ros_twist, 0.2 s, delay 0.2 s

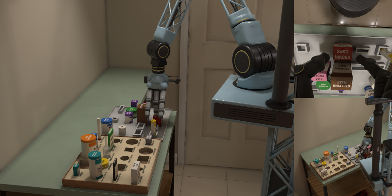R 476 15 89, 0 0 -100, -24 97 0, 66, tips 0 -45 176, 30 125 157, 0 43 178, -30 124 157. Camera -118 1474 717, 38 -86 -34, -91 -40 -1

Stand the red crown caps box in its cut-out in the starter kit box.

twist: {linear: {x: -0.001, y: -0.004, z: -0.068}, angular: {x: -0.01, y: 0.02, z: 0.02}}
gripper: {position: 0.067}
thumb: {thumb_x: 0.000, thumb_y: 0.000, thumb_z: 0.000}
index: {index_x: 0.000, index_y: 0.000, index_z: 0.000}
middle: {middle_x: 0.000, middle_y: 0.000, middle_z: 0.000}
ring: {ring_x: 0.000, ring_y: 0.000, ring_z: 0.000}
